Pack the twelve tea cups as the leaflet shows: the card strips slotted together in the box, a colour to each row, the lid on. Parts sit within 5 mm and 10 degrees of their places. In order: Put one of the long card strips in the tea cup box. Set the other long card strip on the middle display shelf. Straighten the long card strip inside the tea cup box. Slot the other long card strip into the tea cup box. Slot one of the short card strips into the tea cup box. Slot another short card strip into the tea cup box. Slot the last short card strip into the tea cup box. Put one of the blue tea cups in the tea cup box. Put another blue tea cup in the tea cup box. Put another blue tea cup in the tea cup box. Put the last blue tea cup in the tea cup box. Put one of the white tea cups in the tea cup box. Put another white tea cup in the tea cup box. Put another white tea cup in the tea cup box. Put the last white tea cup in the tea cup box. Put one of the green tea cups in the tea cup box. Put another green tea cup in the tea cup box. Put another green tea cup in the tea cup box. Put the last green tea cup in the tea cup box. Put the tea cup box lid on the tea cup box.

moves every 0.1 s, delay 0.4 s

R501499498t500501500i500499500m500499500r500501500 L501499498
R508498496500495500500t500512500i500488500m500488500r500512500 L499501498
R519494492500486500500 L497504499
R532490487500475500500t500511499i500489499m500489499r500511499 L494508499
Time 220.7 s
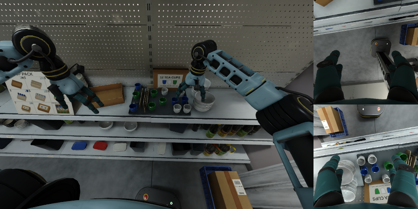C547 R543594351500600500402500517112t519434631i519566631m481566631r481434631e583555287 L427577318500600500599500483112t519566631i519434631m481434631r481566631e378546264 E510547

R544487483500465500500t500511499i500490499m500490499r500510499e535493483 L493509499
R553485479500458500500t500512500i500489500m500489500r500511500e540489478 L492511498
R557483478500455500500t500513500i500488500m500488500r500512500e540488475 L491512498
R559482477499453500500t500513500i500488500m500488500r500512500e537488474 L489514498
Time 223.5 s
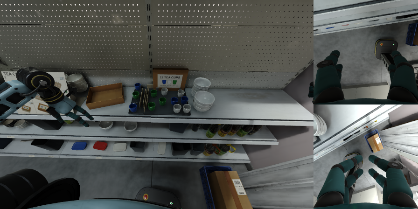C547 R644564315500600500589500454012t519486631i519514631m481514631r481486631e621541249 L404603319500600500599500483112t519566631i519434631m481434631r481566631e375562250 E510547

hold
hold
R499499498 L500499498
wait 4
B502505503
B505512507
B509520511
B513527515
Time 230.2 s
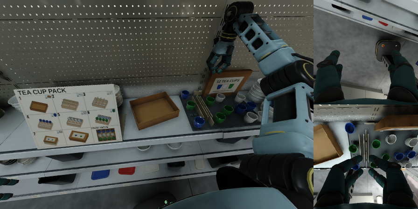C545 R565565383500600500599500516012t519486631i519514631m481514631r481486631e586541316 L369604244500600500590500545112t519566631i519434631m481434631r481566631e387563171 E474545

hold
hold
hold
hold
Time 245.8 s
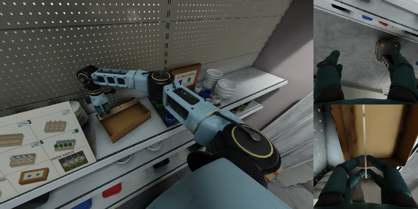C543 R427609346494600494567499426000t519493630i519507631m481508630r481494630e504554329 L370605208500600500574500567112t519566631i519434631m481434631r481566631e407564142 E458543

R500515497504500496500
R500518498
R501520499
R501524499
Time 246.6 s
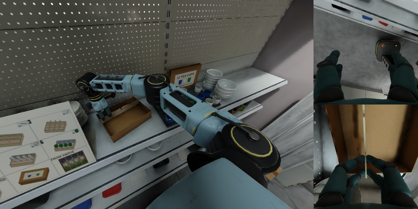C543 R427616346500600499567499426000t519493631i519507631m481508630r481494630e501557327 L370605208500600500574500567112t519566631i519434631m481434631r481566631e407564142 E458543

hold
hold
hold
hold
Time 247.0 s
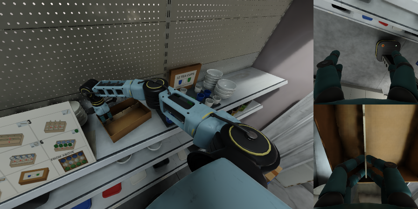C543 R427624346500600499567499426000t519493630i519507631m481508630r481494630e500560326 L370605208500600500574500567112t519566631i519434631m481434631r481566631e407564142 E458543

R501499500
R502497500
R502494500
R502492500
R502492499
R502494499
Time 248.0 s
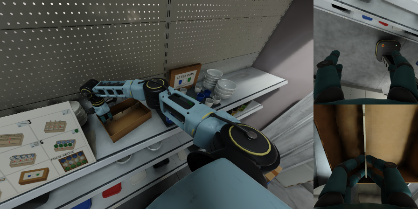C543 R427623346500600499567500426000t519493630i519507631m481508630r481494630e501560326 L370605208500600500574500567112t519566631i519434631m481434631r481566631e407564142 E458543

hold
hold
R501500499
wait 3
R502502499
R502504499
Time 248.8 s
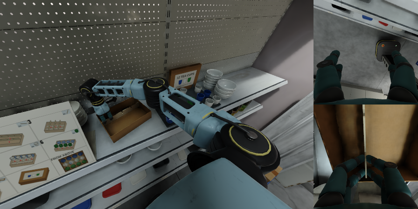C543 R427623346500600499567500426000t519493630i519507631m481508630r481494630e501560326 L370605208500600500574500567112t519566631i519434631m481434631r481566631e407564142 E458543

R502506500
R502505500
R501504500
hold
hold
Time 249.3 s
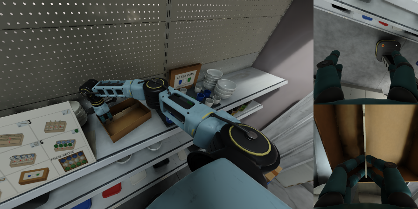C543 R426623345500600499567500426000t519493630i519507631m481508630r481494630e500560326 L370605208500600500574500567112t519566631i519434631m481434631r481566631e407564142 E458543

hold
hold
R502500499501500499500
R501502499502500498500
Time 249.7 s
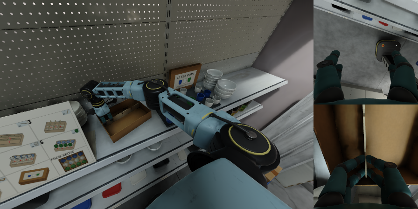C543 R426625345500600499567499426000t519493630i519507631m481508630r481494630e500561326 L370605208500600500574500567112t519566631i519434631m481434631r481566631e407564142 E458543

R501503499503500496500
R501504499503500496500
R501504499
hold
hold
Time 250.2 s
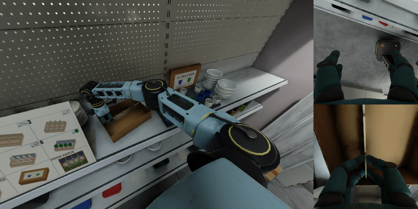C543 R426625345502600501567500426000t519493630i519507631m481507630r481494630e500561326 L370605208500600500574500567112t519566631i519434631m481434631r481566631e407564142 E458543

hold
R501502499
R501500499500500500500
R501498499t499509496r500514493
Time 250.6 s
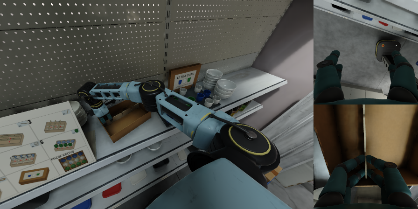C543 R426626346504600503567499426000t519493630i519507631m481507630r481494630e497561324 L370605208500600500574500567112t519566631i519434631m481434631r481566631e407564142 E458543

R502495499
R502493499
R502492499
hold
R502496499
hold
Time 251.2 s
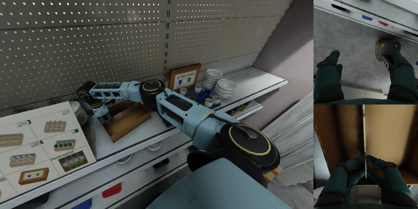C543 R426625345504600502567499426000t519493630i519507631m481507630r481494630e498560324 L370605208500600500574500567112t519566631i519434631m481434631r481566631e407564142 E458543

hold
hold
R502490500
R502479500
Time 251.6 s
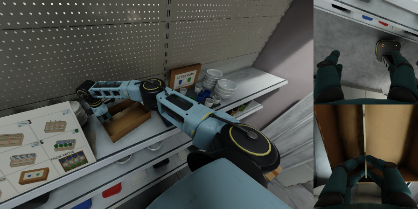C543 R426623345504600503567499426000t518493630i519507631m481507630r481494630e498560324 L370605208500600500574500567112t519566631i519434631m481434631r481566631e407564142 E458543

R502464500
R502453500
R502447499
R502446500
R502453500
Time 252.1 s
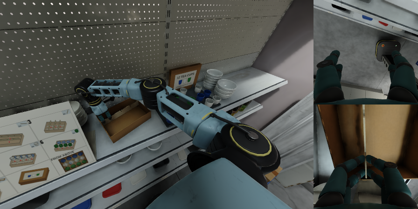C543 R426620345504600503567499426000t518493630i519507631m481507630r481494630e498558325 L370605208500600500574500567112t519566631i519434631m481434631r481566631e407564142 E458543

R502463500
R502477499
hold
hold
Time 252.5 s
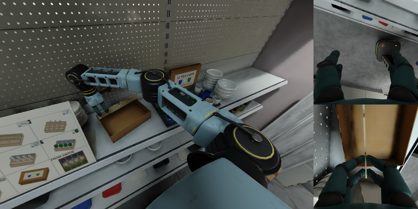C543 R426604345504600503567500426000t518493630i519507631m481507630r481494630e499551325 L370605208500600500574500567112t519566631i519434631m481434631r481566631e407564142 E458543

hold
R502499500
hold
R503500499
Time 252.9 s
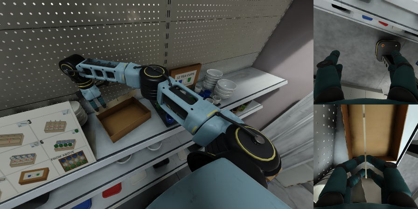C543 R426596345504600503567499426000t518493630i519507631m481507630r481494630e498547324 L370605208500600500574500567112t519566631i519434631m481434631r481566631e407564142 E458543

R505501492
R507502485500499500500
R509502479499495500500
R510502477499491500500
R510502478499485501500
R509502481499481501500t501509496i499485492m499486493r499514494
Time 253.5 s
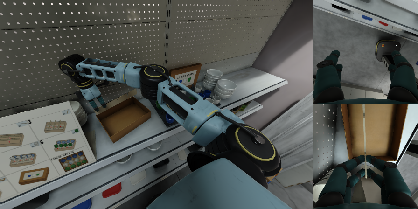C543 R426596344504600503567499426000t518493630i519507631m481507630r481494630e499547325 L370605208500600500574500567112t519566631i519434631m481434631r481566631e407564142 E458543

R508502484498478501500
R508502485498477500500
R507502485498476500500
R507503485498476501500
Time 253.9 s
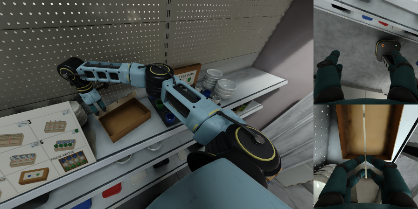C543 R428597338504600503573499431000t518493630i519507631m481507630r481494630e503547328 L370605208500600500574500567112t519566631i519434631m481434631r481566631e407564142 E458543

R507504486498476501500
R507505487498476501500
R506507488499476501500
R505509491499477501500
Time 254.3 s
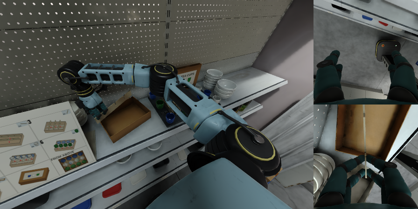C543 R430598333502600502587499451000t519493630i519507631m481507630r481494631e506548330 L370605208500600500574500567112t519566631i519434631m481434631r481566631e407564142 E458543

R504512494499480501500
R503512496499484500500
R502509498499490500500
R502505499
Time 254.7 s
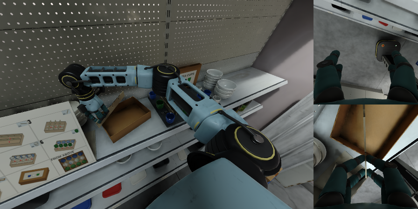C543 R432600329501600501597499476000t519493630i519507631m481507630r481494631e508549331 L370605208500600500574500567112t519566631i519434631m481434631r481566631e407564142 E458543

R502502500
hold
hold
R501503500t500508496i499486493m499487494r499513494
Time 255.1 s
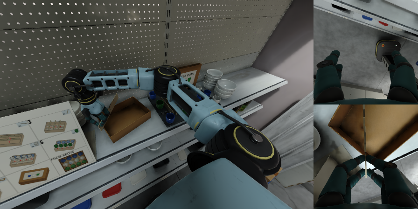C543 R432603327500600500600500495000t519493630i519507631m481507630r481494631e509551332 L370605208500600500574500567112t519566631i519434631m481434631r481566631e407564142 E458543

R501507500t500506497i499489495m499490496r499510495
R501510500t500505498i499491496m499492497r499508496
R502511500i499492497m499493497r499507497
R502510500t500504498i499493497m499494497r499506497
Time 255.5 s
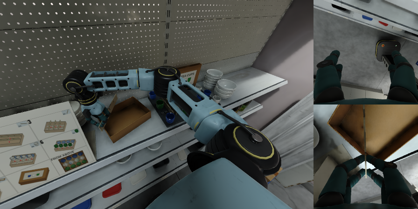C543 R432604327500600500600500496000t519493630i519507631m481507630r481494631e509551332 L370605208500600500574500567112t519566631i519434631m481434631r481566631e407564142 E458543

R502509500500500501500t500504499i499494497m499494498r499505498
R502507500t500503499i499494497m499495498r499505498
R502506500i499494497m499495498r499505498
R502504500i499494498m499495498r499504498
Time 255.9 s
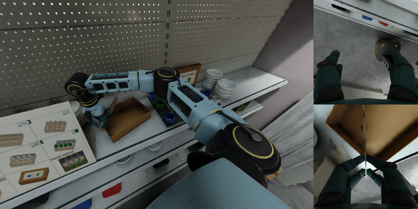C543 R432607327500600500600500496000t519492631i519507631m481508631r481493631e509552332 L370605208500600500574500567112t519566631i519434631m481434631r481566631e407564142 E458543

R501503500i499495498m499496498r499504498
Ri499495498m499496498r499504498
Rt500503499i499495498m499496498r499504498
Ri499495498m499496498r499504498
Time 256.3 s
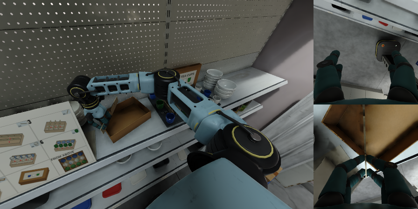C543 R432609327500600500600500496000t519492631i519507631m481508631r481493631e509554332 L370605208500600500574500567112t519566631i519434631m481434631r481566631e407564142 E458543

Ri499495498m499496498r499504498
Ri499495498r499504499
hold
Rt500502499i499496498m499497499r499503499
Rt500501500i500499500m500499500r500501500
Rt500499500i500501500m500501500r500499500
Rt500497500i500503500m500503500r500497500
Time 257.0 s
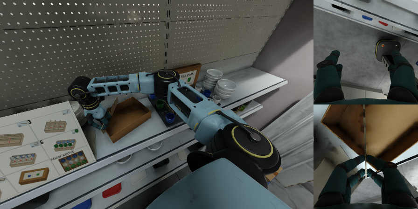C543 R432610327500600500600500496000t519492631i519508631m481508630r481492631e509554332 L370605208500600500574500567112t519566631i519434631m481434631r481566631e407564142 E458543

Rt500497500i500503500m500503500r500497500
hold
Rt500498500i500502500m500501500r500498500
Ri500502500
hold
Rr500499500
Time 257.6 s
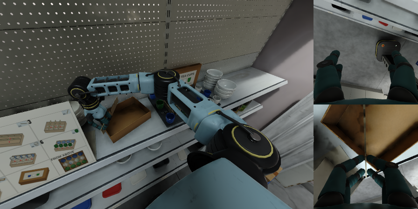C543 R432610327500600500600500496005t519489631i519511631m481511631r481490631e509554332 L370605208500600500574500567112t519566631i519434631m481434631r481566631e407564142 E458543

Rm500501500
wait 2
Rt500505500i500494500m500496500r500505500
hold
Rt500505500i500494500m500496500r500506500
Rt500505500i500495500m500496500r500505500
Rt500501500i500497499m500499500r500502500
Rt500504498i500491496m500493497r500507497
R502496500t500508495i500485492m500487493r500513493
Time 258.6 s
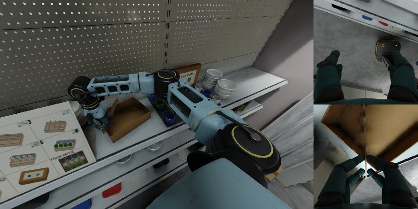C543 R432610327500600500600500496004t519490631i519510632m481511631r481490631e509554332 L370605208500600500574500567112t519566631i519434631m481434631r481566631e407564142 E458543

R502488500t500511494i500482490m500484492r500516491
R501476501i500483491
R500466504
R499464510500506500500
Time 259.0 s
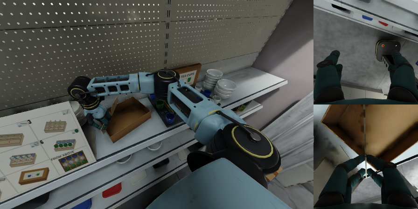C543 R432610327500600500600500496000t519492632i519508632m481509631r481493632e509554332 L370605208500600500574500567112t519566631i519434631m481434631r481566631e407564142 E458543

R497470516499517500500
R496480521497527500500
R495489524497533501500
R494495526497536501500
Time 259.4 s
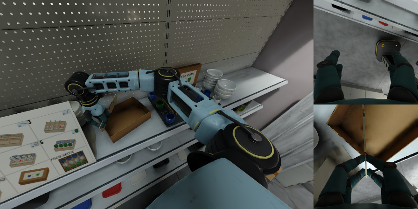C543 R432604328500600500600500496000t519493631i519507631m481508630r481494631e509552332 L370605208500600500574500567112t519566631i519434631m481434631r481566631e407564142 E458543

R494498526497537502500
R494501526497537502500
R494505526498535502500
R495510523498528502500
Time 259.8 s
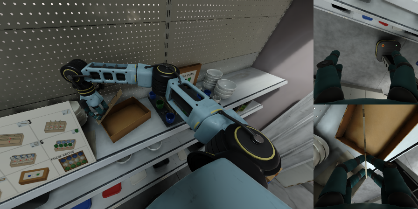C543 R430597333499600497596500473000t519493631i519507631m481508630r481494631e507549331 L370605208500600500574500567112t519566631i519434631m481434631r481566631e407564142 E458543

R497515516
R499515509500508501500
hold
hold
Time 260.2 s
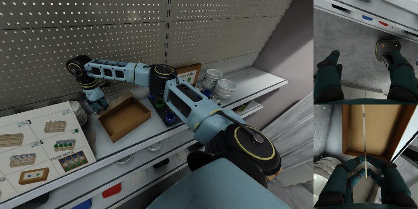C543 R428597342496600495578500438000t519493631i519507631m481508630r481494631e505549329 L370605208500600500574500567112t519566631i519434631m481434631r481566631e407564142 E458543

hold
R502500500
hold
R502500500
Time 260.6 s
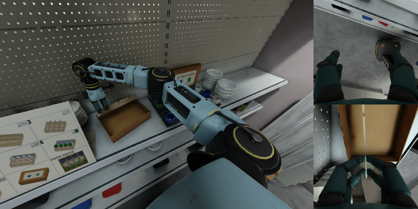C543 R427601346495600494568499427000t519493631i519507631m481508630r481494631e504551329 L370605208500600500574500567112t519566631i519434631m481434631r481566631e407564142 E458543

R501502500500501500500
R500506499499503500500
R499508499
R500509499
R501510499500501500500
R502512499
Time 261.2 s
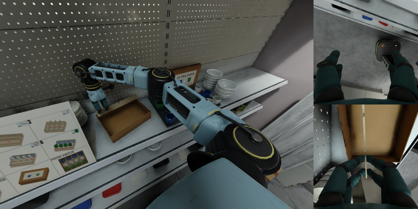C543 R426602346494600495568500427000t519493631i519507631m481508630r481494631e504551329 L370605208500600500574500567112t519566631i519434631m481434631r481566631e407564142 E458543

R502513500
R503512500
R504509501
R505505503
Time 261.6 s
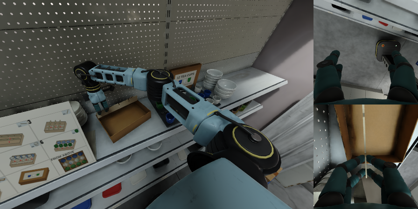C543 R426604346494600494566499425000t519493631i519507631m481508630r481494631e503553328 L370605208500600500574500567112t519566631i519434631m481434631r481566631e407564142 E458543

R506504503
R505503502501500500500
R503506501502500499500
R501508499503500497500
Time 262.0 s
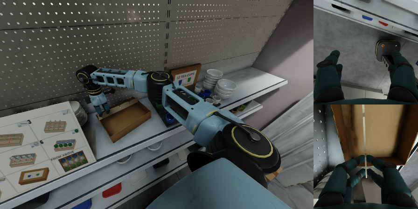C543 R426609346495600494566499425000t519493631i519507631m481508630r481494631e503554329 L370605208500600500574500567112t519566631i519434631m481434631r481566631e407564142 E458543

R500512498503500496500
R499514498503500496500
R499517498503500497500
R500518499
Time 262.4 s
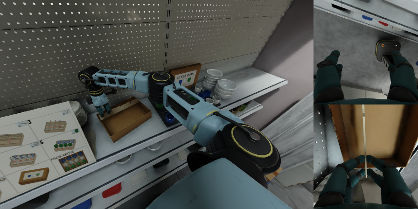C543 R427610347495600495566500425000t519493631i519507631m481508630r481494631e504555329 L370605208500600500574500567112t519566631i519434631m481434631r481566631e407564142 E458543

R501521499
R502525499
R502525499
R502522499
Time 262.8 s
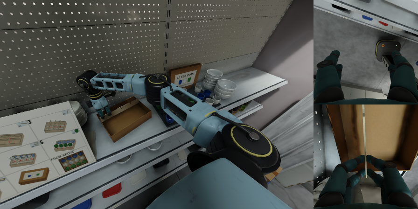C543 R426614346499600498566499425000t519493631i519507631m481508630r481494631e501556327 L370605208500600500574500567112t519566631i519434631m481434631r481566631e407564142 E458543

R502515499
R502508500
hold
hold
